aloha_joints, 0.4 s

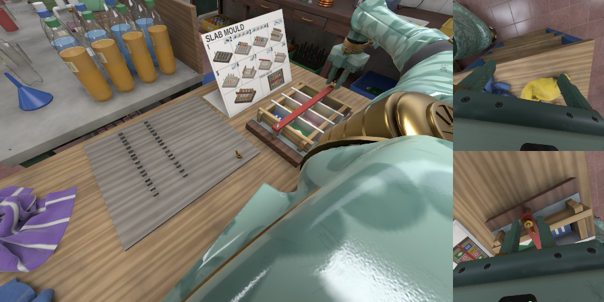R joints 121 101 -109 54 120 -110 100, 229 -782 931, -2 -1 -100, -94 35 2, 30. L joints 82 128 -72 117 135 -107 -10, 204 578 1013, 1 0 -100, 58 82 1, 110. Torso joints 284. Base. Head -48 54. Camera 137 -54 1310, 39 -44 -81, -74 -67 0
[1.438, 2.226, -1.261, 2.047, 2.359, -1.865, -0.173, 1.00, 2.117, 1.762, -1.896, 0.946, 2.088, -1.918, 1.740, 0.27, 0.284, 0.000, 0.000, 0.000, -0.836, 0.943]

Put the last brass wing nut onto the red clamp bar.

[1.439, 2.227, -1.261, 2.047, 2.359, -1.865, -0.174, 1.00, 2.095, 1.805, -1.713, 1.096, 2.127, -2.139, 1.871, 0.27, 0.285, 0.000, 0.000, 0.000, -0.836, 0.943]
